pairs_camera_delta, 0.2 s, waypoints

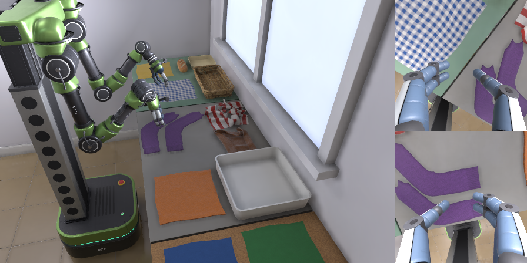R -177 -58 1451, 28 73 62, 6 64 -77, 43, tips 0 -31 146, 12 30 147, -12 30 147. L -210 -286 1758, 21 70 68, 70 38 -60, 43, tips 0 31 146, 12 -29 147, -12 -29 147. Base. Camera 975, -1 -80 -60

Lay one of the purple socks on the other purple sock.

R: position x=-27 y=+59 z=+6 grip=+2 thumb thumb_x=+0 thumb_y=+0 thumb_z=+0 index index_x=+0 index_y=+0 index_z=+0 middle middle_x=+0 middle_y=+0 middle_z=+0 | L: position x=+12 y=+80 z=-22 rotation rx=-4.4 ry=-5.7 rz=+4.3 grip=+5 thumb thumb_x=+0 thumb_y=+2 thumb_z=+0 index index_x=+0 index_y=-3 index_z=+0 middle middle_x=+0 middle_y=-3 middle_z=+0 | base forward=+0 left=-1 turn_left=+0.0
